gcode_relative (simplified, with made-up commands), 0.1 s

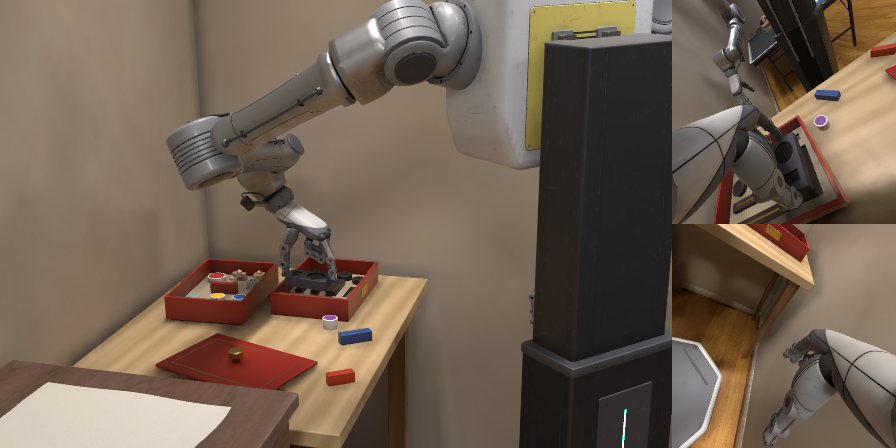R 224 -245 766, -12 -6 -99, 93 35 -13, 104, tips 9 -10 133, 25 112 135, 7 113 135, -11 113 131. L 486 209 879, 1 2 -100, 69 73 2, 57, tips 10 -1 134, 17 -100 136, 7 -49 67, -11 -47 60. Base. Camera -1106 1040 1519, 83 -47 -29, -50 -87 -2

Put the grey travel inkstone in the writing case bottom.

T2 G91 G1 X-0.1 Y-0.4 Z-3.1 A0.0 B0.0 C0.0 S41.7
